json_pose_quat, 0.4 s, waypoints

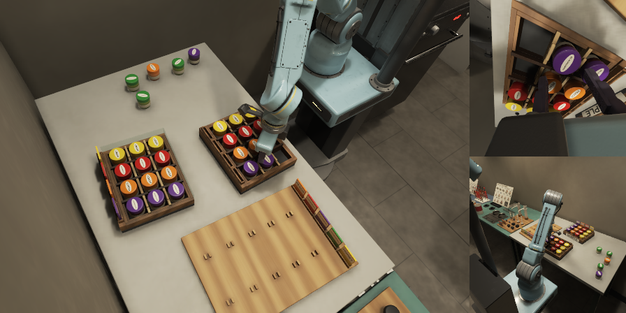R 473 210 86, -2 0 -100, 81 58 -1, 52. Base. Camera 914 581 861, -36 -41 -84, -83 55 9
{"arm": {"position": [0.473, 0.210, 0.086], "rotation": [0.006, -0.458, -0.889, 0.005], "gripper": 0.052}, "base": [0.000, 0.000, 0.000]}

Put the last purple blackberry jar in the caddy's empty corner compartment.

{"arm": {"position": [0.467, 0.106, 0.098], "rotation": [0.001, -0.700, -0.714, 0.003], "gripper": 0.055}}
